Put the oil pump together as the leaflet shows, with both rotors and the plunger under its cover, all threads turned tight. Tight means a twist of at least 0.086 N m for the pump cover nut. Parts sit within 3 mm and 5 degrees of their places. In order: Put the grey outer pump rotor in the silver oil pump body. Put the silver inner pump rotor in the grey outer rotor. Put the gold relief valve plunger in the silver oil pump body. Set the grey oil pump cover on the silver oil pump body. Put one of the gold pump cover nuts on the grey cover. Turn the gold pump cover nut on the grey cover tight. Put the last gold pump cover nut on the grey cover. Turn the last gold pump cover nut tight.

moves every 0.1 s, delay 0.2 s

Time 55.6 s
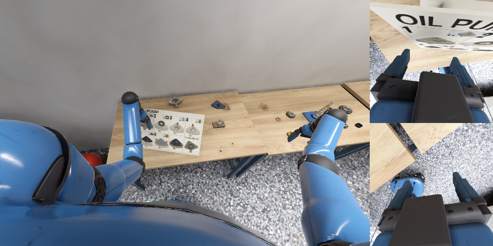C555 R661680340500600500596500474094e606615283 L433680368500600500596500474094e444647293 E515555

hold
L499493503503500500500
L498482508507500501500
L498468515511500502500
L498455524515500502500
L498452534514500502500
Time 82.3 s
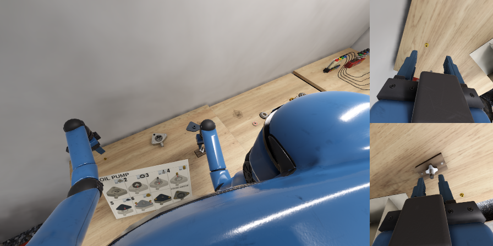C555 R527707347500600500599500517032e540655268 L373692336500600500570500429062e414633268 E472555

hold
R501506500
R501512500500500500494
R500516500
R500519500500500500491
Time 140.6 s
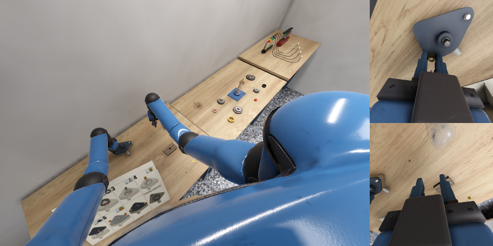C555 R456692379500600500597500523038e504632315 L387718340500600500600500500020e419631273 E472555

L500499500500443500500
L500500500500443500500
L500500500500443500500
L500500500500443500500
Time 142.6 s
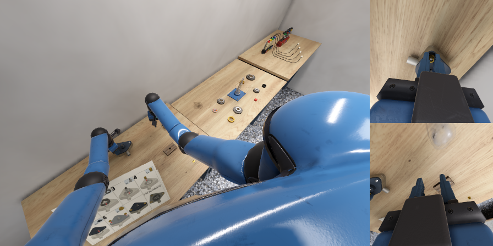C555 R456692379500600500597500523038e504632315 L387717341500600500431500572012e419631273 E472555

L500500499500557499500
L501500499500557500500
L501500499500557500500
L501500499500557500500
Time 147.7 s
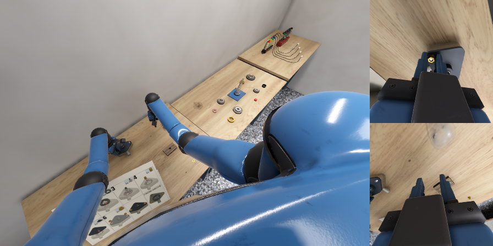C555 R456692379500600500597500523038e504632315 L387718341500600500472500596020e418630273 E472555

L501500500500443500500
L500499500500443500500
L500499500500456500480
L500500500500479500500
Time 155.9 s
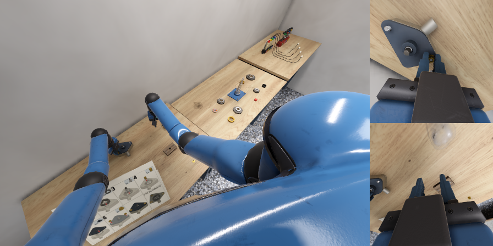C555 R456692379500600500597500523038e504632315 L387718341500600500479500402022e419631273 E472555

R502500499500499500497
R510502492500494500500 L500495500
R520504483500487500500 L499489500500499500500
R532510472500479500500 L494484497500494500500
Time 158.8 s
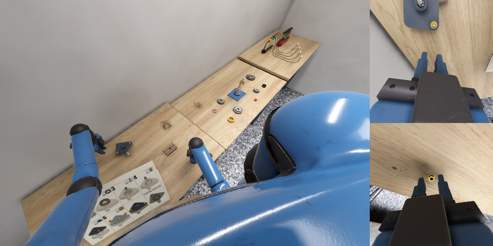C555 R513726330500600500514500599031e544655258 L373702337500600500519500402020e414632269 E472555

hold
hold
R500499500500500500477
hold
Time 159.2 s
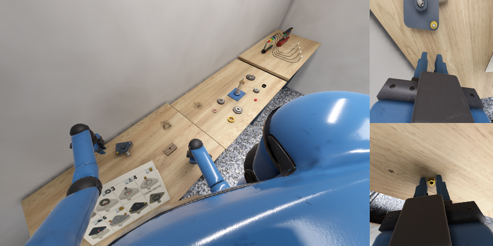C555 R513728330500600500514500599024e544655258 L373702337500600500519500402020e414632269 E472555

R500500500
hold
hold
hold
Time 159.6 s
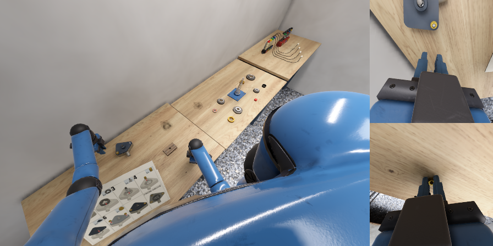C555 R513728330500600500514500599012e544655258 L373702337500600500519500402020e414632269 E472555

R500497500
R499494501
R496488506
R492481514
R487475525500499500500
R482474534
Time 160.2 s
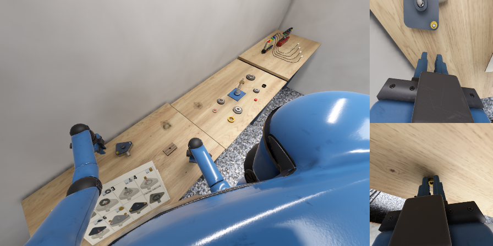C555 R512724332500600500514500599012e543655261 L373702337500600500519500402020e414632269 E472555

R481475536500499500500
R482479533
R486485526500499500500
R491491518
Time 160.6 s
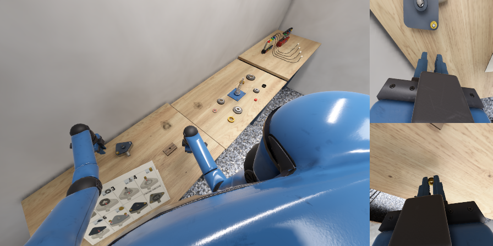C555 R504713346500600500513500599012e536655275 L373702337500600500519500402020e414632269 E472555

R496496508
R499499502
hold
hold
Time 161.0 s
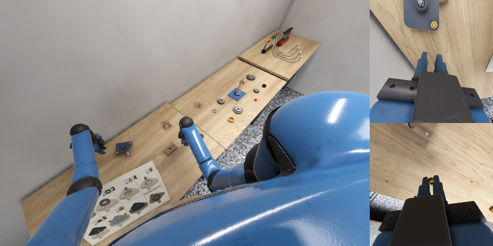C555 R501710353500600500512500599012e534654280 L373702337500600500519500402020e414632269 E472555

hold
B503500509
B509500526
B515501543
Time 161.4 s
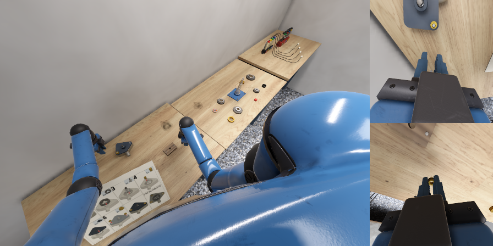C555 R501710353500600500512500599012e533654281 L373702337500600500519500402020e413632268 E472555

R497500501 B519502555
B520502561
B520502560
B518502554
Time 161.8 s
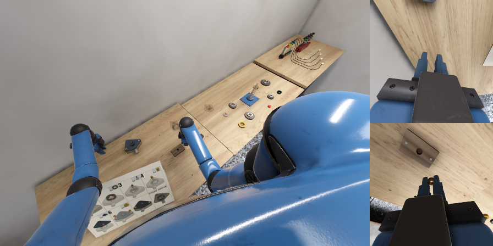C555 R500710353500600500512500599012e531654282 L373702337500600500519500402020e411632268 E472555

B514501542
B508500526
hold
hold
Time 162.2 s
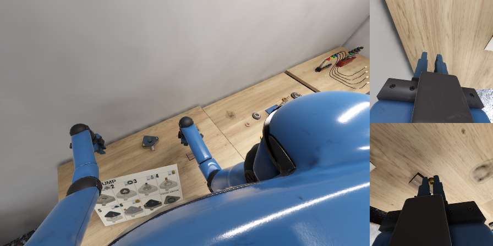C555 R501710353501600500512500599012e535654280 L374703336500600500519500402020e414632268 E472555

hold
hold
hold
hold
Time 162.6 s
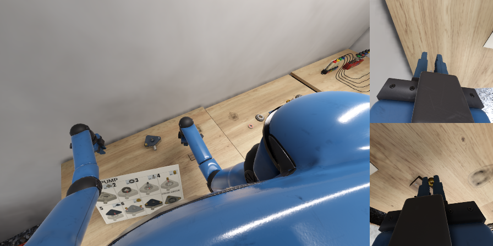C555 R500710353500600500512500599012e533654281 L373702337500600500519500402020e413632269 E472555

R488499504500491500500
R475498508500480500500
R460496512500471500500
R448495516500465500500
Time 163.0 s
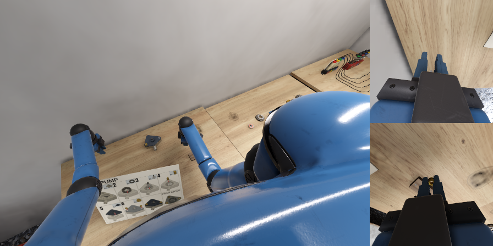C555 R497710354500600500502500600012e532653283 L373702337500600500519500402020e414632269 E472555

R441493518500463500500
R440494519500464501500
R443497518500463501500
R449500516500464501500
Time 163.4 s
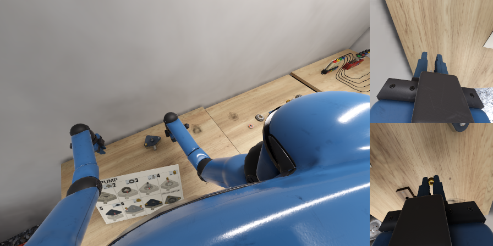C555 R474707361501600500451500587012e517647298 L373702337500600500519500402020e413632269 E472555

R463506511500473501500
R479511506500484501500
R492508502500492501500
hold
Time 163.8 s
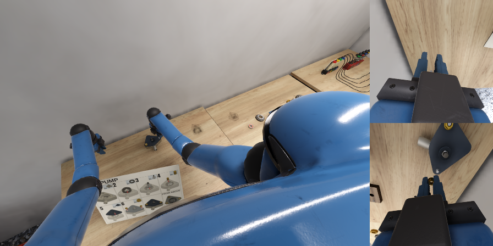C555 R455709367500600499417501556012e505637308 L373702337500600500519500402020e414632269 E472555

R501500500
hold
R500500500
R499500502
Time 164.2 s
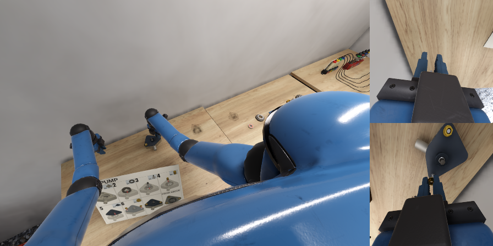C555 R453711368500600500415500552012e504637308 L373702337500600500519500402020e413632269 E472555

R498501504501500499500
R499502503
R500504501500500500500
R500505500
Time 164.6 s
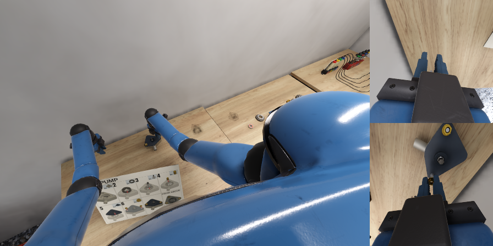C555 R452711369501600500415500552012e503636309 L373702337500600500519500402020e414632269 E472555

R500504500
R500504500
R500504500
R500504500
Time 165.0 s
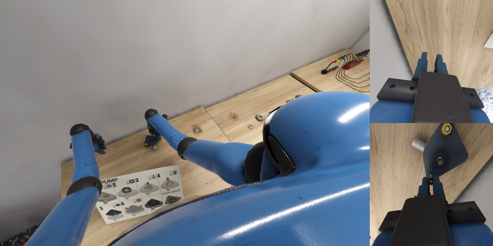C555 R452713369500600500415500552012e503635310 L373702337500600500519500402020e414632269 E472555

R500504500
R500504499
R500504499
R500504500
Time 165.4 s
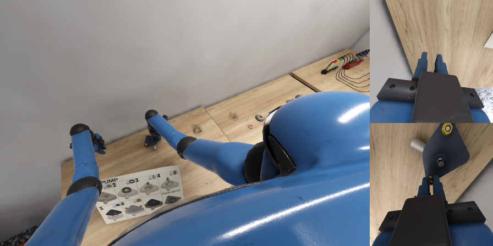C555 R452715369500600500415500552012e502634311 L373702337500600500519500402020e414632269 E472555

R500505500
hold
hold
hold
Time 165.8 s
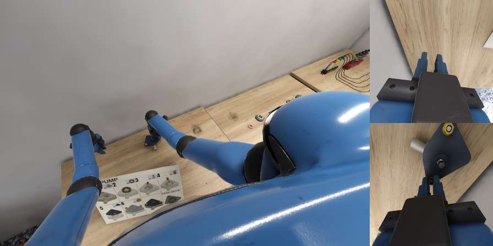C555 R452717369500600500415500552012e502634312 L373702337500600500519500402020e413632269 E472555

R500502501500523500500
R500502501500546500500
R500502501500553500500
R500502501500553500500
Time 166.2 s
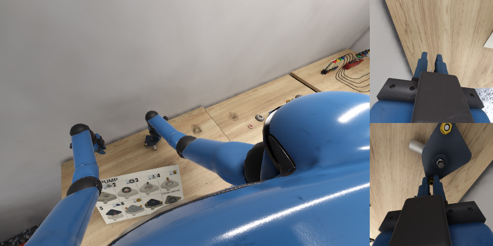C555 R452717369501600500430500571012e502634312 L373702337500600500519500402020e413632269 E472555

R500502500501554500500
R500502500501554500500
R500502500500554500500
R500502500500554501500
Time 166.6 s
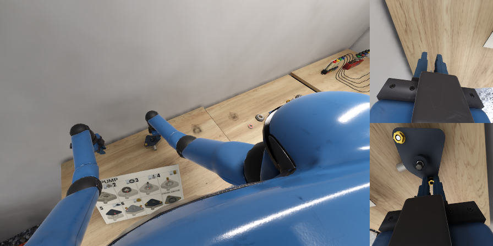C555 R452717369501600500503500600012e502634311 L373702337500600500519500402020e413632269 E472555

R500502500500554501500
R500502500500555500500
R500502500500555500500
R500502500500554500500
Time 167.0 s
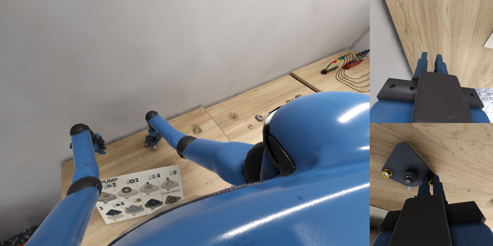C555 R452717369500600500581500558012e502634311 L373702337500600500519500402020e413632269 E472555

R500502500500554500500
R500502500500554500500
R500502500500554500500
R500502500501554500500
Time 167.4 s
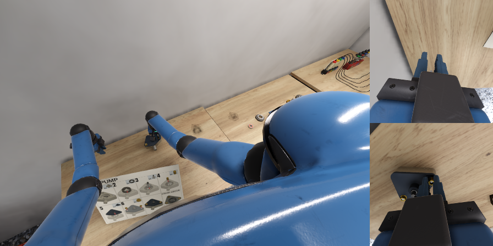C555 R452717369500600500600500490012e502634312 L373702337500600500519500402020e413632269 E472555

R500502500501554500500
R499501500500554500500
R499501500500554500500
R500501500500554501500
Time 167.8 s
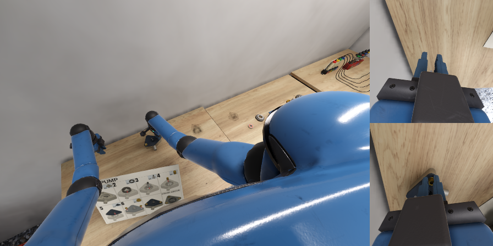C555 R452717369501600500561500421012e502634312 L373702337500600500519500402020e413632269 E472555

R500501500501555501500
R499501500501551500500
R499501500500531500500
R499501500500511500500
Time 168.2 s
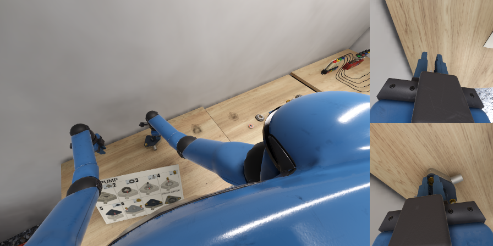C555 R453717369500600500484500401012e502634311 L373702337500600500519500402020e414632269 E472555

hold
hold
R500500500
hold
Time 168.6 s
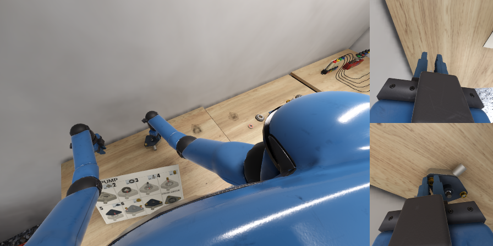C555 R452717369501600500467500406012e502634311 L373702337500600500519500402020e413632269 E472555

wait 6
R500500500500500500510
R500500500500500500508
hold
hold
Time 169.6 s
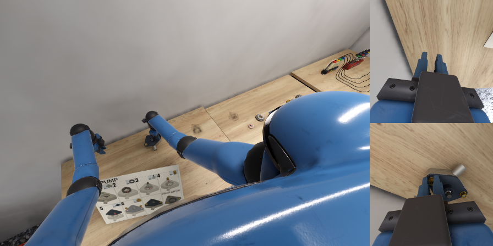C555 R453717369500600500467500406012e502634311 L373702337500600500519500402020e414632269 E472555

hold
hold
hold
R500500499500485500500
R500500499500462500500
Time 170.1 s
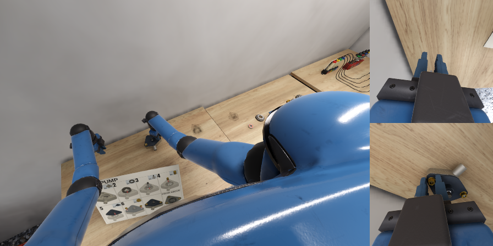C555 R453717369500600500467500406020e502634311 L373702337500600500519500402020e414632269 E472555

R500500500500448500500
R501500500500443500500
R501500500500443500500
R500500500500443500500
